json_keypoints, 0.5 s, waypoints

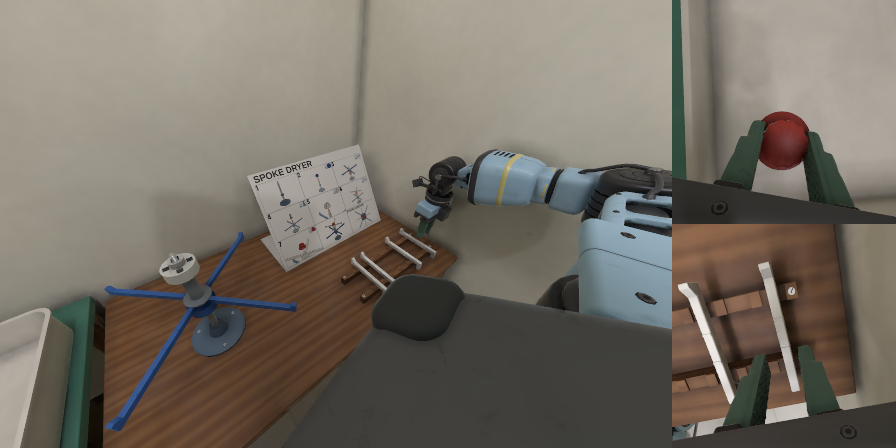R 320 -666 842, 6 -1 -100, -20 -98 0, 26. L 554 417 935, 37 -18 -91, -45 -89 -1, 34. Base. Head -50 38. Camera 179 -66 1299, 51 -60 -61, -76 -65 0
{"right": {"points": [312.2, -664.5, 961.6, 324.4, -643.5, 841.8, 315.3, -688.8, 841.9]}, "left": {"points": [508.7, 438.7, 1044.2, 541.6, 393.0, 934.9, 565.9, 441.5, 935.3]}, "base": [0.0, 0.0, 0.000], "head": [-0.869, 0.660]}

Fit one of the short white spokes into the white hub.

{"right": {"points": [312.7, -664.8, 911.0, 325.0, -643.8, 791.3, 315.8, -689.2, 791.3]}, "left": {"points": [508.7, 438.7, 1044.3, 544.3, 398.5, 935.0, 563.1, 436.0, 935.3]}}
